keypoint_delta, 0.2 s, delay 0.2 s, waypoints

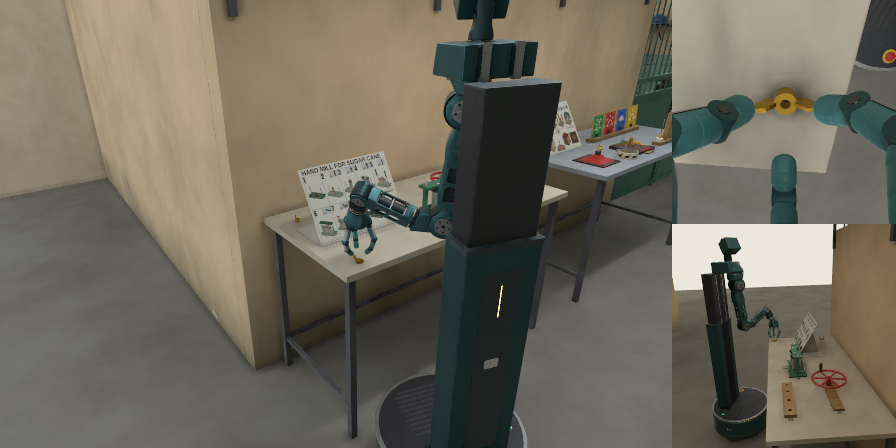R 57 742 1421, 0 100 1, 17 1 -99, 45, tips 0 -31 153, 27 15 152, -27 15 152. Base. Camera 797, -1 41 91, 100 3 0

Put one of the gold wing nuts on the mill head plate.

R501535501497501502502500494t500500499i500500500m499501500 B500500499
